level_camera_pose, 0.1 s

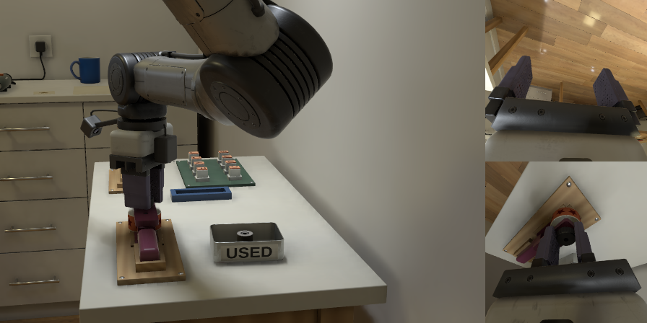R -142 285 935, 0 100 0, 37 0 93, 26. L -495 131 907, 0 100 0, -94 0 -33, 94. Camera 344, 0 24 97, 100 -1 0
R464571484500600500537500593026 L376533477500600500406500467094

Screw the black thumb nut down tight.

R464571484500600501558500582041
